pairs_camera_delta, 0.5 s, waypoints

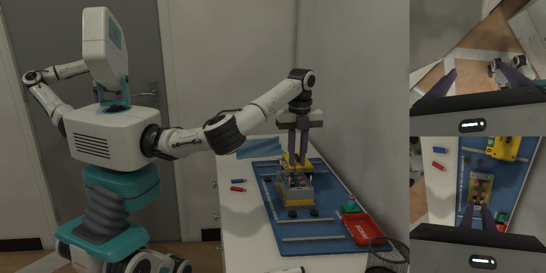R 289 78 1018, 6 93 37, 100 -6 0, 21. L -460 -110 1592, 6 93 37, 86 14 -50, 128. Base. Camera 610, -6 -93 -37

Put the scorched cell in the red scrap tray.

R: position x=-10 y=+51 z=+11 | L: position x=+0 y=+0 z=+0 | base forward=+0 left=+0 turn_left=+0.0
